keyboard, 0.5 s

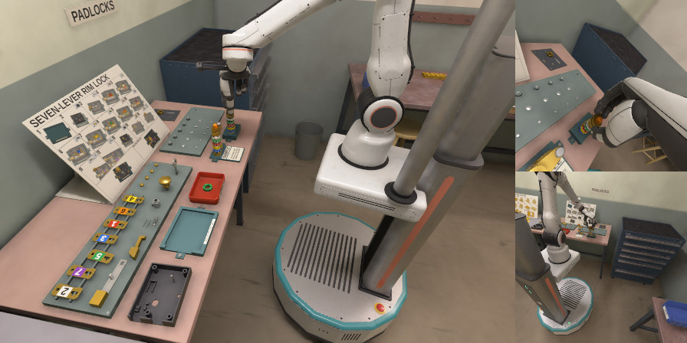R -91 490 950, 0 100 3, -17 -3 98, 29, tips 21 41 177, 34 92 178, 9 91 178, -14 57 94, -30 56 84. Base. Camera 1443, 2 65 76, 100 -3 0

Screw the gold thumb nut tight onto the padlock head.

> d1 f6 q34 little -1 0 1
